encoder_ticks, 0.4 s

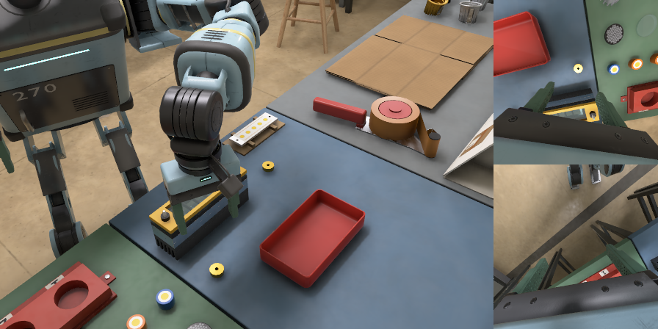R joints 140 47 -85 127 -71 96 -98, 394 -177 157, 0 0 -100, 0 100 0, 110. L joints 141 21 -108 64 -71 87 38, 647 169 125, 0 -1 -100, -2 -100 1, 78. Torso joints 297. Base. Camera 1181 37 715, -70 27 -66, 40 91 -5
3639,2581,1078,3492,1235,3144,928,110,3655,2288,823,2774,1245,3035,2484,78,297,0,0,2048

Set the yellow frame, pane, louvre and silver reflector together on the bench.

3638,2581,1078,3492,1234,3143,928,110,3695,2400,842,2999,1232,3035,2205,78,298,0,0,2048
